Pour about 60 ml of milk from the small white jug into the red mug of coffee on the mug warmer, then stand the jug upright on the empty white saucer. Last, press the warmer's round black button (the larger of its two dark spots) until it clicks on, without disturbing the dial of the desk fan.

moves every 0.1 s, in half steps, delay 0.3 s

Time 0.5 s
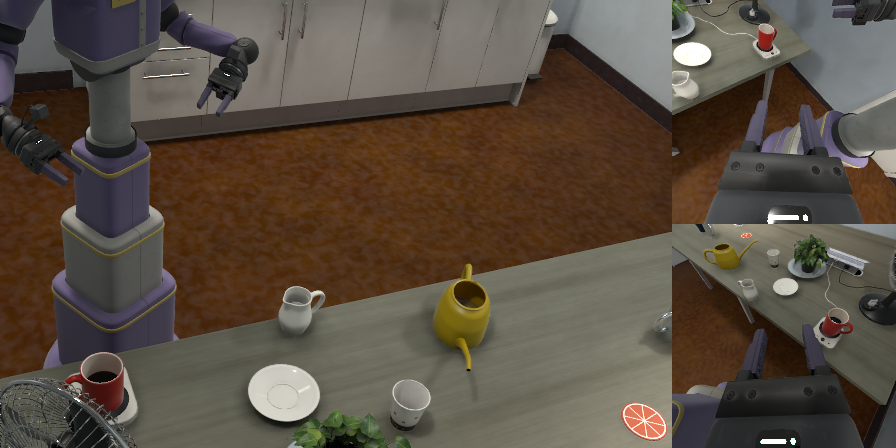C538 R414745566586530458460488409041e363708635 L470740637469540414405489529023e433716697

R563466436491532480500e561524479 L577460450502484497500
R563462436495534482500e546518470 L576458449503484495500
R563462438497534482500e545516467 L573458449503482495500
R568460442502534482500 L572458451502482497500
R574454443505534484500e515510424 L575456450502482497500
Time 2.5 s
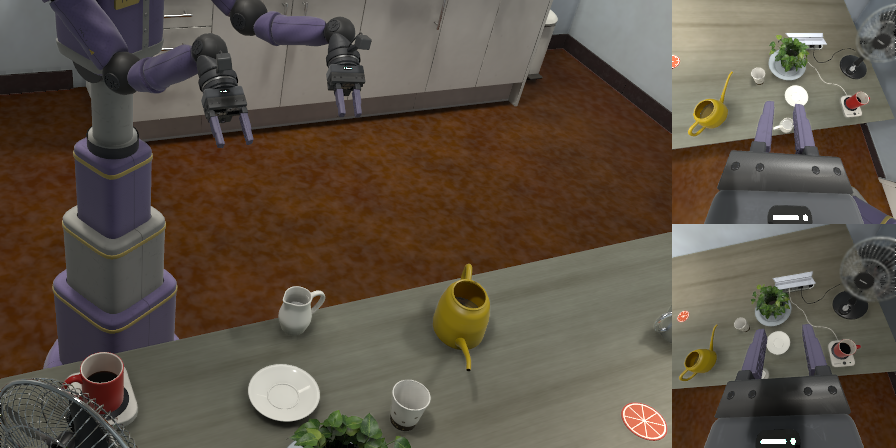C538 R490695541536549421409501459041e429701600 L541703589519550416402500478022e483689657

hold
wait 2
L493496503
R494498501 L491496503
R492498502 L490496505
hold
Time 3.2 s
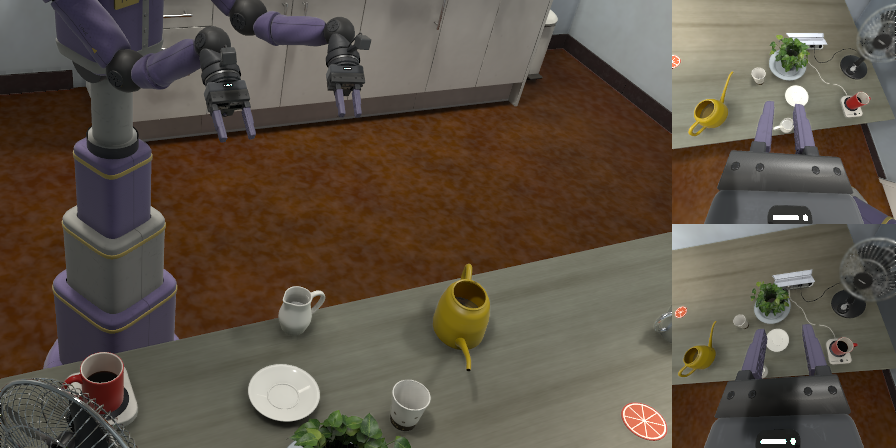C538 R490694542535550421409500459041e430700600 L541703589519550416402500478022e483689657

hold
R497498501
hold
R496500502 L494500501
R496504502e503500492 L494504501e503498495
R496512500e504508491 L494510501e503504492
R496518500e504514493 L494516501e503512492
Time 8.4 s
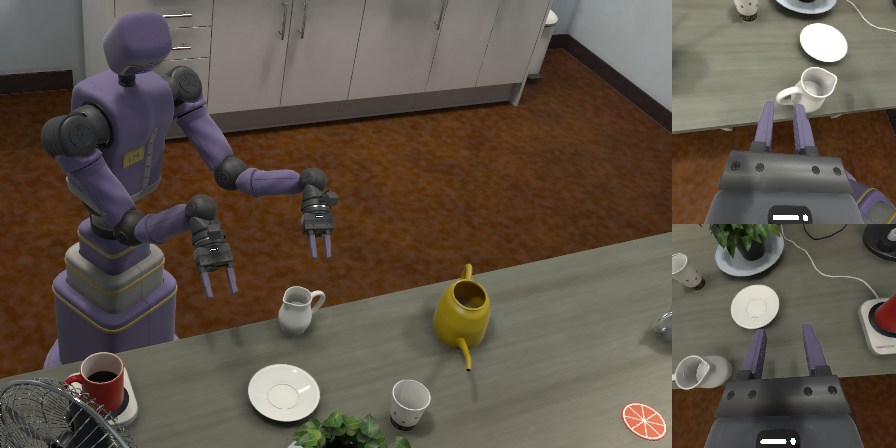C538 R489791542535551421409500459041e432801598 L540800590519550416402500478022e481793651

L496504502
R497502501498500499500
R497500501
hold
hold
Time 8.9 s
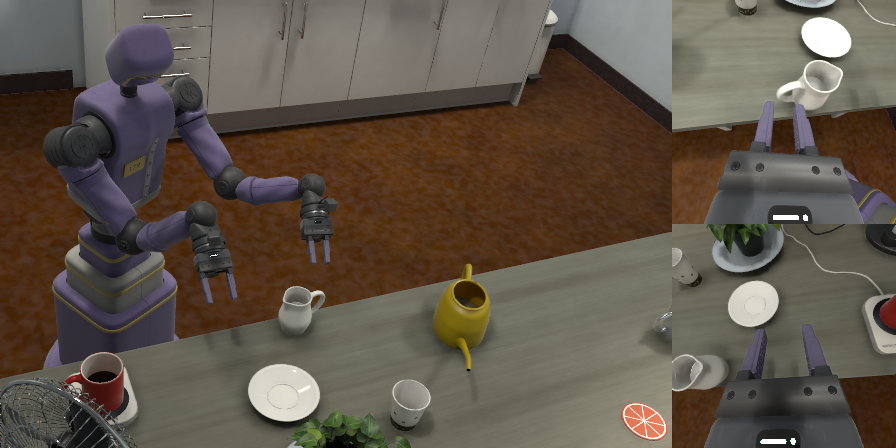C538 R489793542535550421409500459041e433805598 L540803590519550416402500478022e481797650

hold
R497508501e504506498 L497506501e502502494
R497522501e504520498 L497520501e500516488
R497536501e505534496 L497534501e500530486
R497540501e506540494 L497538501e498538485
R497532501e508536495 L497532501e501534484
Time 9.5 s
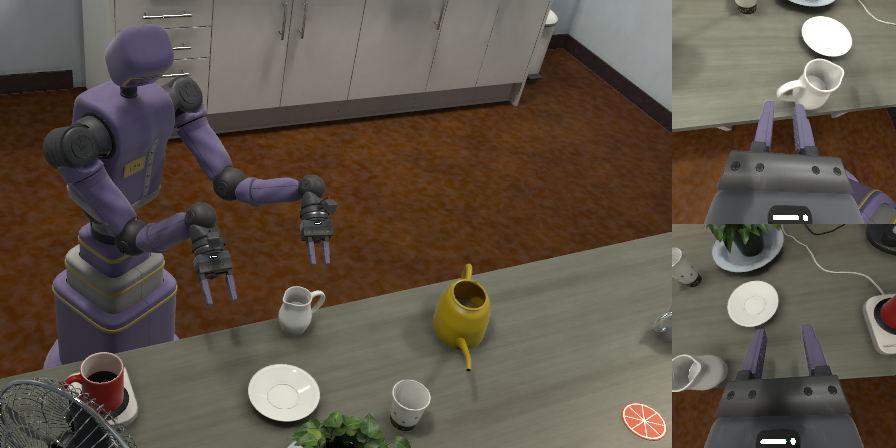C538 R489796542535550421409499459041e432807598 L540805590519550416402500478022e481799649

R496516502e508520495 L496516500e500518486
R496502502 L496502502e501500491
hold
hold
hold
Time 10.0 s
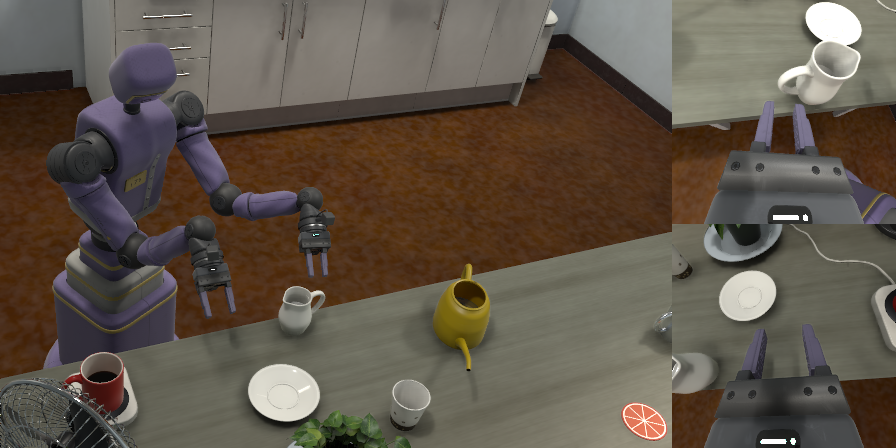C538 R489803542535550421409500459041e433815598 L540812590519550416402500478022e480807645

hold
L499506494
L503514485
L508522469500502500500
L511528457498504499500
L512526455
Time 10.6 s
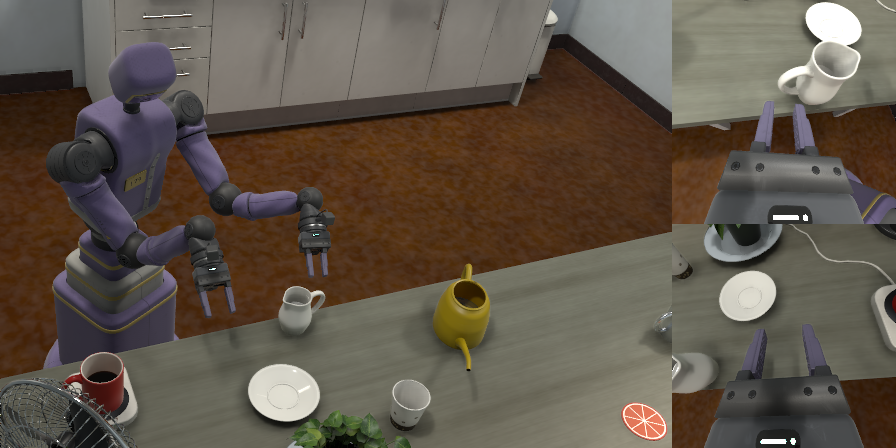C538 R489803542535550421409499459041e433815598 L541813588519550416402500478022e480806645

L510518459
L503510469
L500504481
L497500493
hold
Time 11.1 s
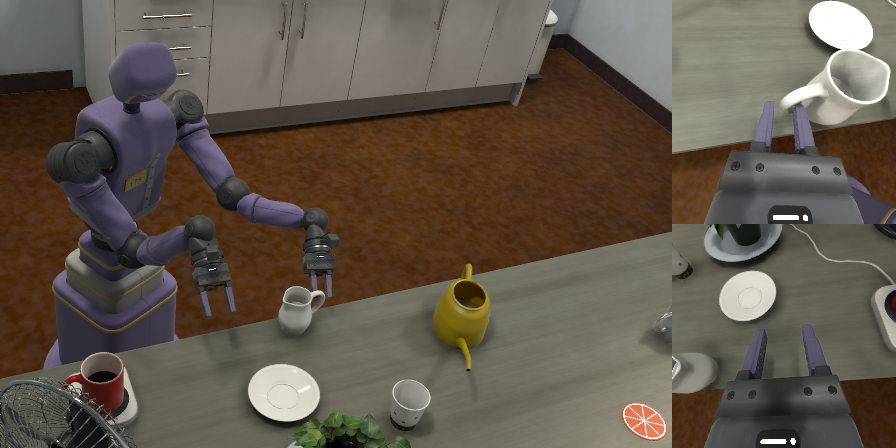C538 R489803542535550421409499459041e433815598 L545820577517550415402500480022e485798642

hold
hold
hold
L491498503
L487498506
L483498508
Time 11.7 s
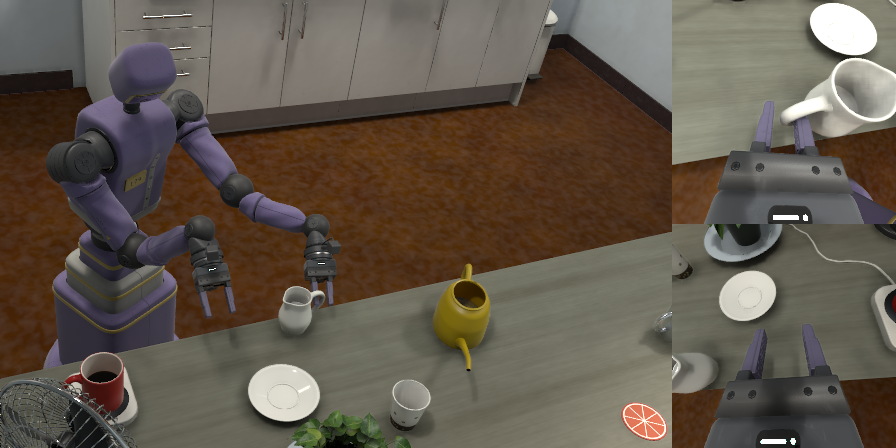C538 R489803542535550421409500459041e433815598 L545821575518550415402500480022e486796642

L482498510502500501500
L480496516
L477498521503500499500
L473498520504500500500
L471498519506500502500
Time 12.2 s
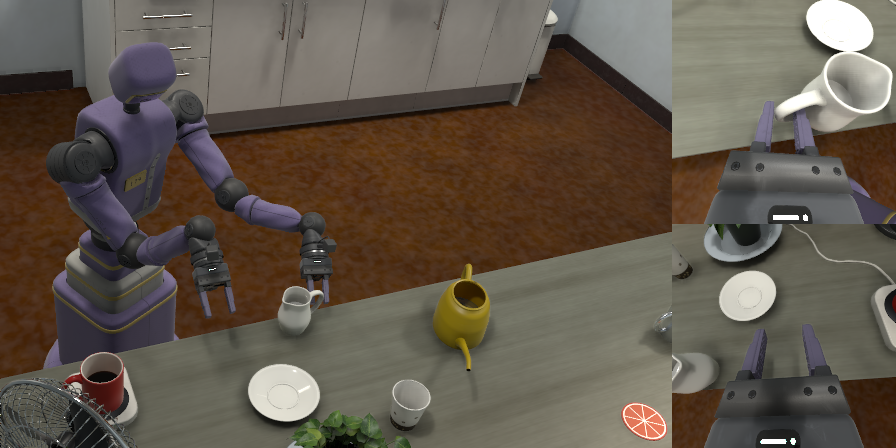C538 R489803542535550421409499459041e433815598 L542820577518550415402500479022e482801642

L469498518506496502500
L465498518508492503500e473524504
L463500514509488501500e473526509
L461500508508484503500e473524509
L460500503508482503500e473520509
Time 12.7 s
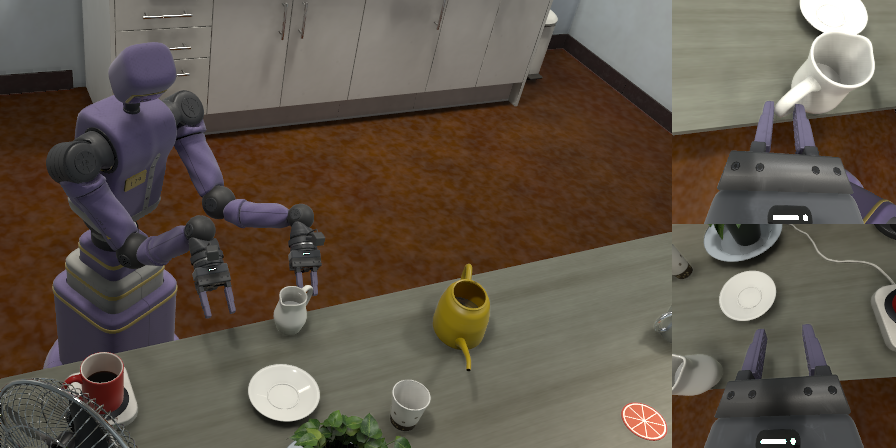C538 R489803542535550421409499459041e433815598 L534820582520555419403500476022e474809642

L461500501508480503500e474518507
L461498498503480502500e473516504
L461498494502482501500e472512499
L463498491502486501500e475508498
L464498486500490500500e481506500
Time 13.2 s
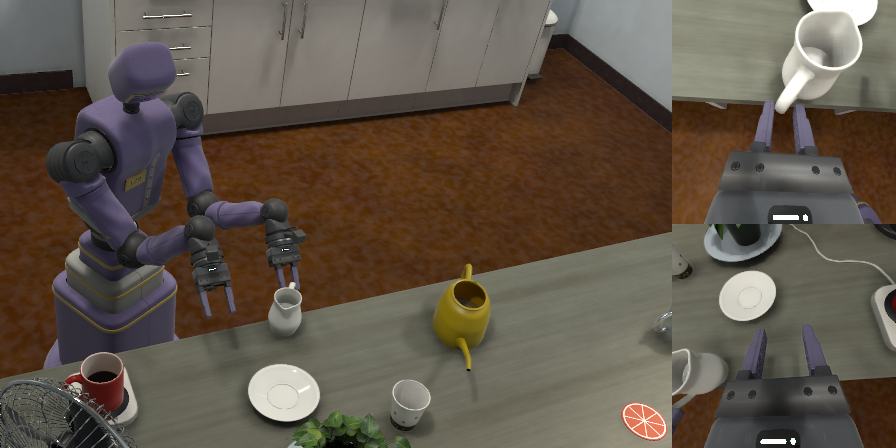C538 R489803542535550421409499459041e433815598 L523820583533561428409500459022e465816645

R499498502 L464500482500494500500e483502496
L467500481500496500500e484500492
L475498484e493498496
L483498489e503498499
L491500496
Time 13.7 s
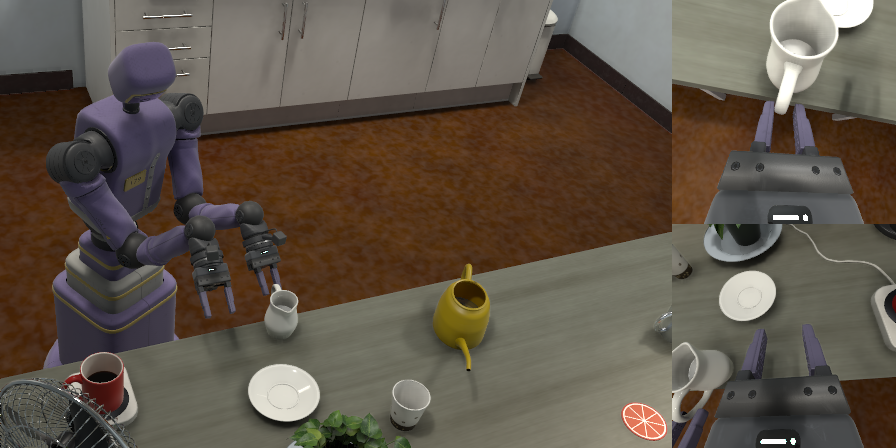C538 R489803542535550421409499459041e433815598 L514820579540562432413501450022e458818644

hold
L499498502
hold
hold
hold
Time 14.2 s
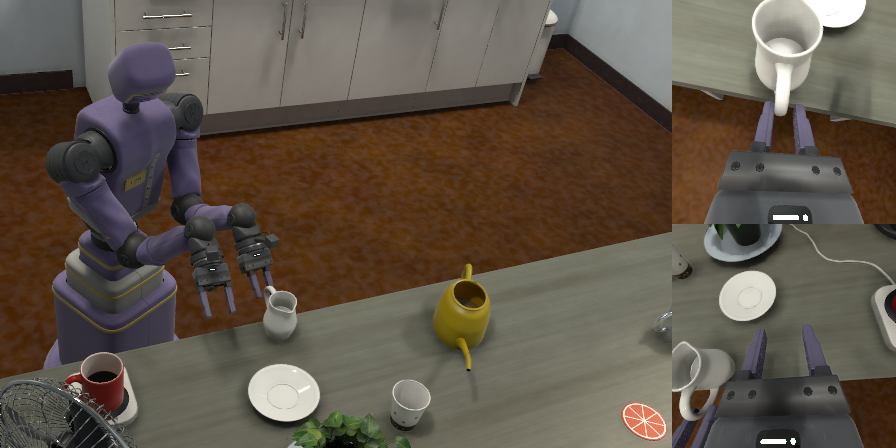C538 R489803541535550421409500459041e433815598 L512821577540561432413500450022e457818644

L501498503
L503498502
hold
hold
L498500503
hold
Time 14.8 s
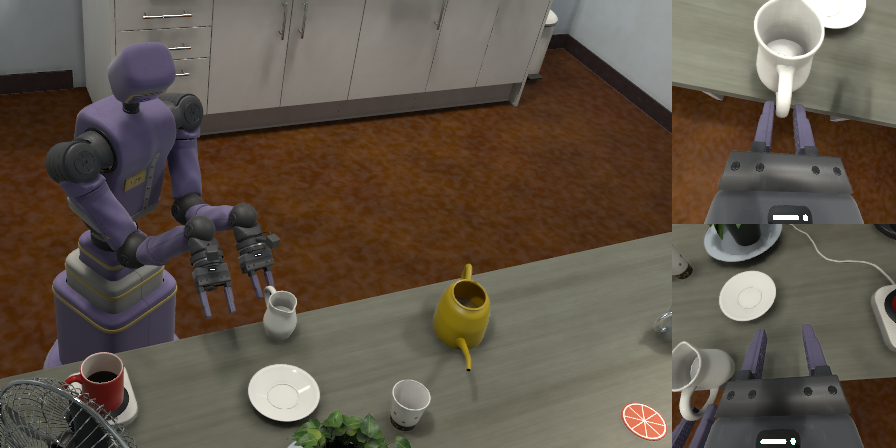C538 R489803541535550421409500459041e433815598 L513820577540562432413500450022e458817644

R500498504 L496496507500500500519
R501498510 L492494516
R503500521 L491490532
R508502536501498498500 L493484555
R513506551502496501500 L506480573
R518508564502496501500e504502524 L528480582502502501500e532510532
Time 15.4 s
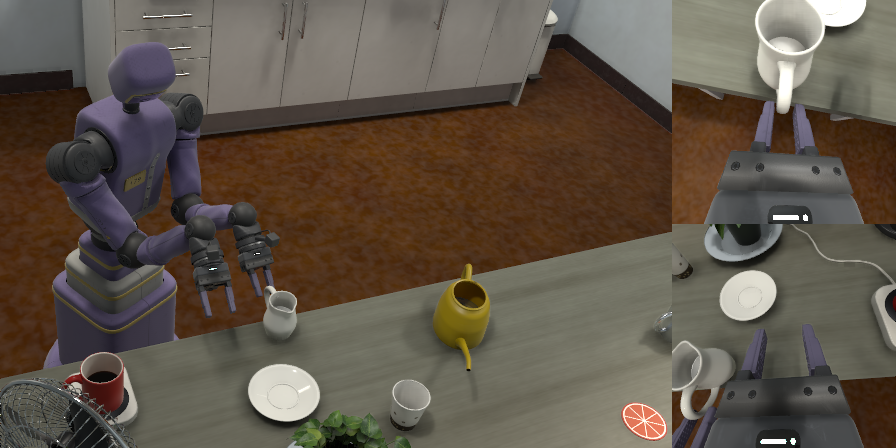C538 R489803543535550421409500459041e433815599 L511820579540562432413500450032e457819646

R523510572502494501500e500502514 L549482586503502502500e552502533
R526514574502494501500e501500513 L560482584505502503500e560494532
R528516575503494499500e503498509 L564482582505502503500
R530520576502494501500e507496514 L568484579503502502500
R530522572502494501500e513494518 L565486573503502502500
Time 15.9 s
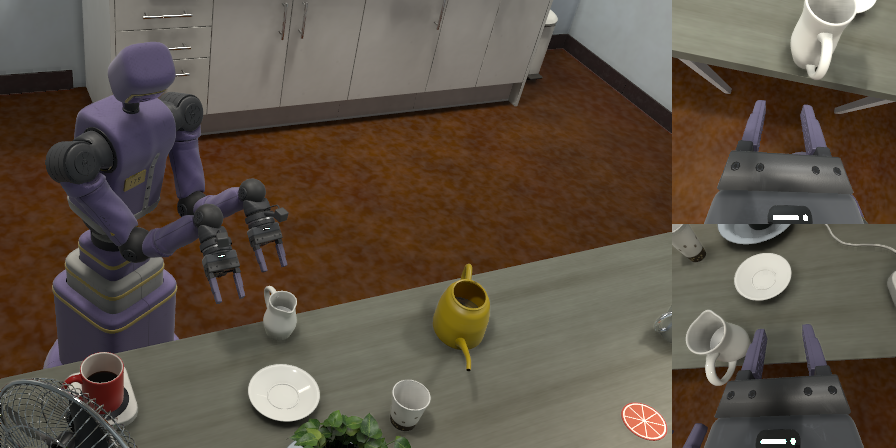C538 R495806559538551423410500455041e433816605 L519815600538563432413500451041e465821655

R532520568503494499500e515490510 L557488563503502502500
R529520559503494499500e515488510 L544490550
R525518547e514488511 L527492532503500499500
R519512534502496501500e514488504 L513494518
R510508521e511490498 L503496507
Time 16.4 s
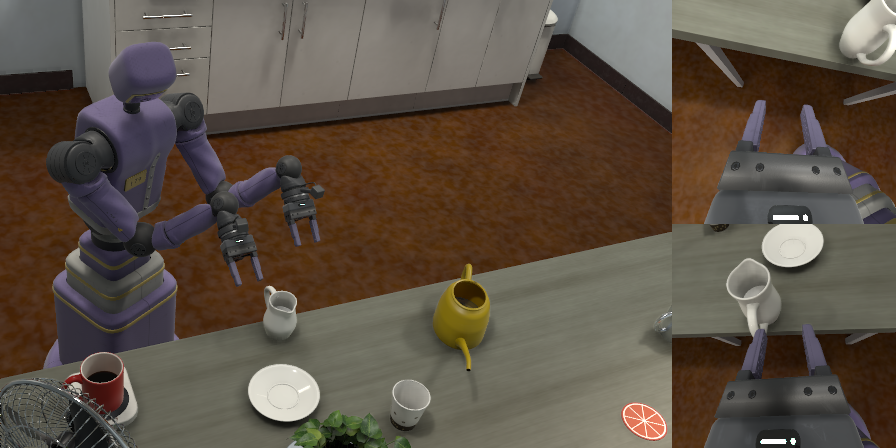C538 R504811579542552426413500451041e436815609 L537812620534566433412499453041e479816663

R505504510e508494495
Re505496496
R497498501
hold
hold
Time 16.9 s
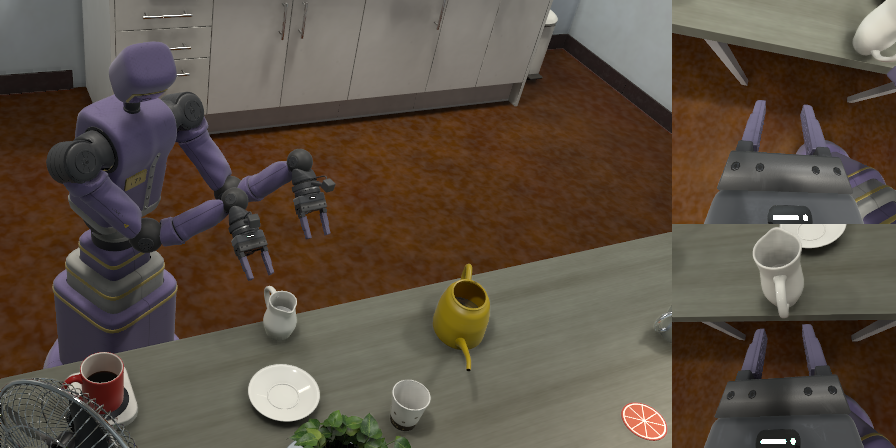C538 R508814586543553427414500449041e438813610 L540811624535567434411500453041e481815664

hold
hold
R497498498 L497498498
L495498497
R498498499
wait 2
R500504493
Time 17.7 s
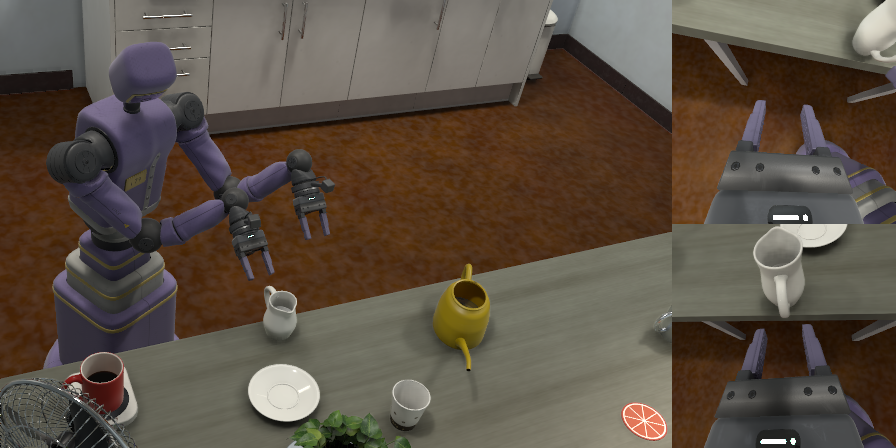C538 R508814586543553427414500449041e438813610 L539811623535567434412500453041e481815664

R504512486
R512522474
R518532464
R518536461
R515532465
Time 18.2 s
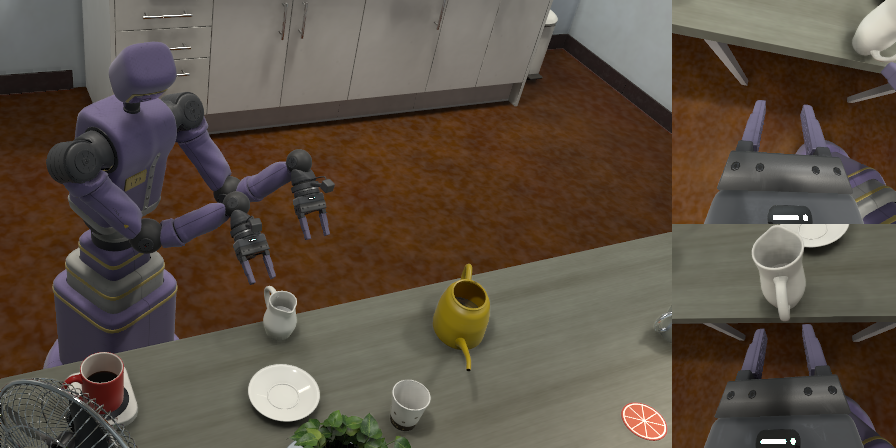C538 R510817583543553427414500449041e438813608 L539811623535567434412500453041e481815664

R512522474 L497498501
R507514485
R502506494
R497500498
hold
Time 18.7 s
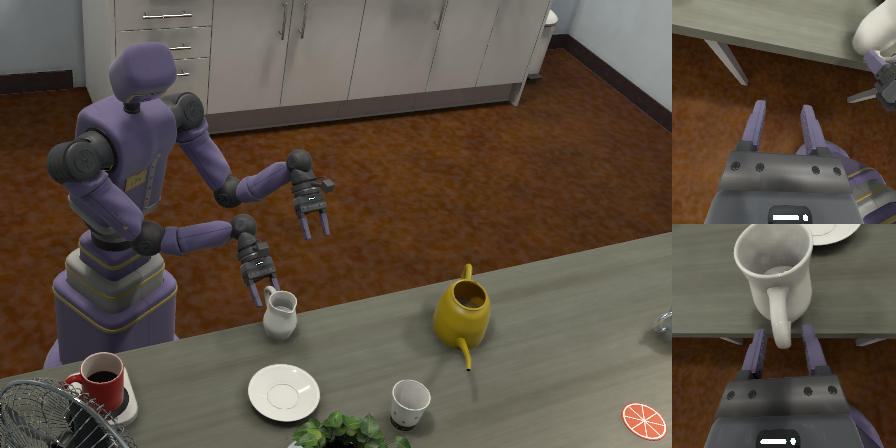C538 R515825574543553427414500449041e439811605 L539811623535567434412500453041e481815664

R496498500500500500460
hold
hold
hold
hold
hold
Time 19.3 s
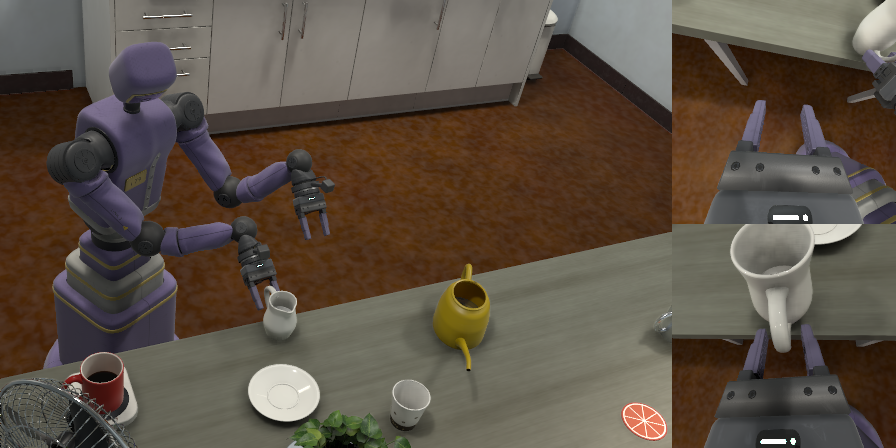C538 R515826574543553427414500449024e439811605 L539811623535567434412500453041e481815664

hold
hold
R494490498
R488482497
R473474490e491506485
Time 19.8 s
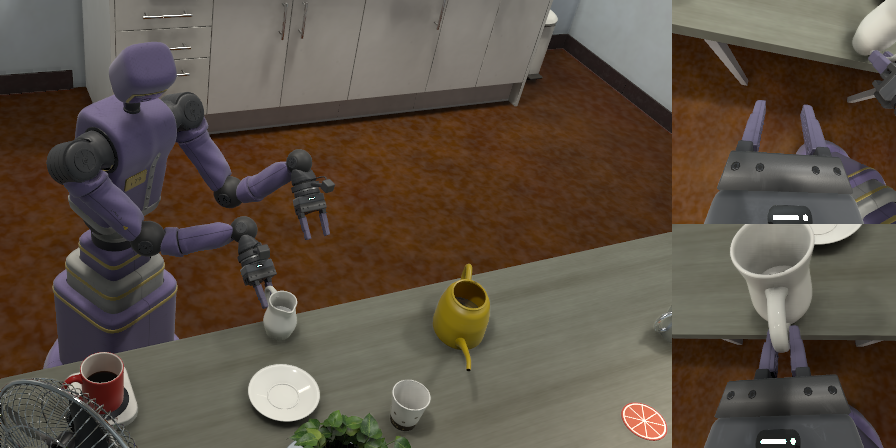C538 R515826574543553427414500449012e439811605 L539811623535567434412500453041e481815664

R456470484498502499500e480514480
R436468478501512498500e476518485
R421468471500522500500
R419470467500530500500
R422476469502534501500
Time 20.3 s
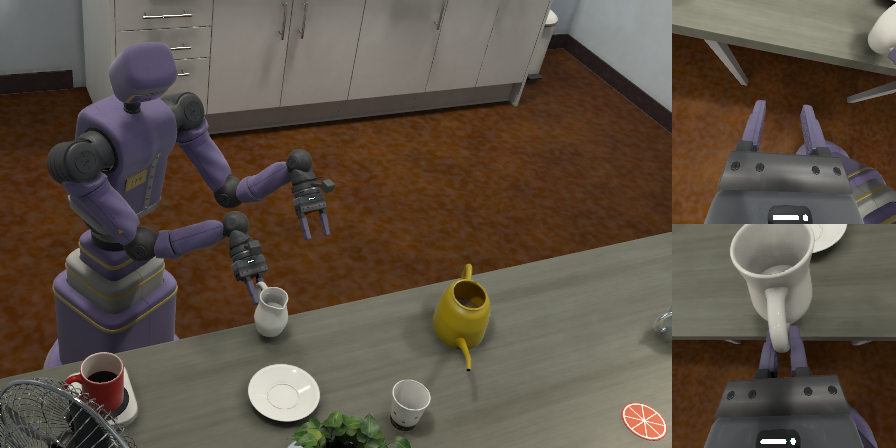C538 R506820571540555427412501453012e434815602 L539811623535567434411500453041e481815664

R428480471503534502500
R436482471504536500500e503498507
R441482469504536500500e508494505
R443482471504536500500e511492498
R442484468506536502500e513492501
